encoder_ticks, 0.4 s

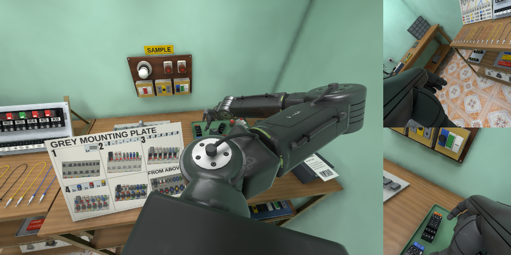R joints 81 143 -112 115 57 -26 68, 152 -631 911, 29 11 -95, 35 -94 0, 40, tips 12 3 104, 12 76 105, 6 36 62, -9 34 55, -18 33 50. L joints 141 60 -123 114 88 -68 52, 506 257 1163, 0 0 -100, -100 0 0, 81, tips 13 10 103, 18 -89 104, 3 -90 105, -11 -90 102, -24 -88 86. Torso joints 728. Base. Head -75 43. Camera 72 -81 1404, 19 -71 -68, -97 -26 0
2970,3675,774,3353,2699,1756,2825,40,12,3,104,12,76,105,6,36,62,-9,34,55,-18,33,50,3647,2735,654,3342,3048,1269,2638,81,13,10,103,18,-89,104,3,-90,105,-11,-90,102,-24,-88,86,728,0,0,2048,1195,2538

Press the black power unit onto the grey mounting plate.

2852,3691,698,3300,2778,1973,2784,40,12,3,104,12,76,105,6,37,61,-9,34,55,-18,33,50,3647,2735,654,3342,3048,1269,2638,81,13,10,103,18,-89,104,3,-90,105,-11,-90,102,-24,-88,86,728,0,0,2048,1195,2538
